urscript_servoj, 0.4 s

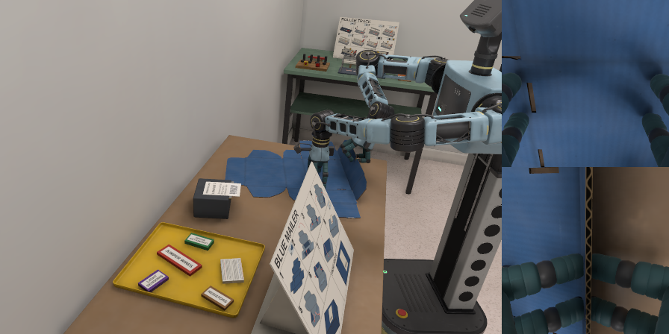R joints 90 35 -111 127 54 -76 -79, 401 -82 38, 38 0 -93, -93 0 -38, 0, tips 19 -6 108, 19 7 108, -19 7 108, -19 -6 108. L joints 82 7 -98 60 88 -79 144, 541 16 23, -1 0 -100, 0 -100 0, 100, tips 19 58 131, 19 -58 131, -19 -57 131, -19 58 131. Torso joints 661. Base. Camera 817 1330 795, -2 -87 -49, -100 1 4
servoj([1.5638, 0.6081, -1.9396, 2.2197, 0.9358, -1.3351, -1.3845]) # right
rq_move(255) # right
set_thumb([0.019, -0.006, 0.108]) # right
set_index([0.019, 0.007, 0.108]) # right
set_middle([-0.019, 0.007, 0.108]) # right
set_ring([-0.019, -0.006, 0.108]) # right
servoj([1.4353, 0.1136, -1.7168, 1.0394, 1.5411, -1.3705, 2.5066]) # left
rq_move(27) # left
set_thumb([0.019, 0.058, 0.131]) # left
set_index([0.019, -0.058, 0.131]) # left
set_middle([-0.019, -0.057, 0.131]) # left
set_ring([-0.019, 0.058, 0.131]) # left
set_torso([0.661])
set_base([0.000, 0.000, 0.0000])

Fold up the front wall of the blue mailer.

servoj([1.5626, 0.6092, -1.9384, 2.2113, 0.9405, -1.3285, -1.3923]) # right
rq_move(251) # right
set_thumb([0.019, -0.009, 0.108]) # right
set_index([0.019, 0.010, 0.108]) # right
set_middle([-0.019, 0.010, 0.109]) # right
set_ring([-0.019, -0.010, 0.109]) # right
servoj([1.3982, 0.0898, -1.7242, 0.9906, 1.5212, -1.3362, 2.4880]) # left
set_ring([-0.019, 0.057, 0.132]) # left
